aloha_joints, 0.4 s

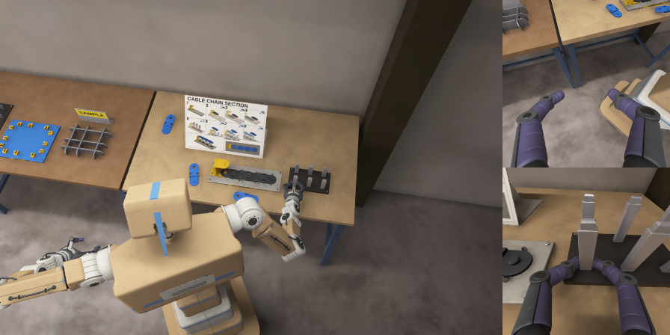R joints -30 27 15 81 9 -4 131, 296 -625 32, 75 -45 -47, -51 -86 0, 13, tips 0 -15 145, 0 14 146. L joints 4 104 -60 128 4 4 150, 279 362 190, 48 -49 -72, -72 -70 0, 68, tips 0 43 146, 0 -42 147. Torso joints 666. Base. Camera -540 -95 1895, 47 -17 -87, -36 -93 -1
[0.064, 1.817, -1.045, 2.232, 0.072, 0.066, 2.610, 0.54, 0.000, 0.043, 0.146, 0.000, -0.042, 0.147, -0.517, 0.468, 0.257, 1.407, 0.150, -0.078, 2.279, 0.10, 0.000, -0.015, 0.145, 0.000, 0.014, 0.146, 0.666, 0.000, 0.000, 0.000]

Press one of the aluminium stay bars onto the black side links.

[0.064, 1.816, -1.045, 2.231, 0.072, 0.066, 2.610, 0.55, 0.000, 0.043, 0.146, 0.000, -0.043, 0.146, -0.568, 0.457, 0.276, 1.574, 0.155, -0.197, 2.263, 0.00, 0.000, 0.015, 0.127, 0.000, -0.031, 0.113, 0.666, 0.000, 0.000, 0.001]
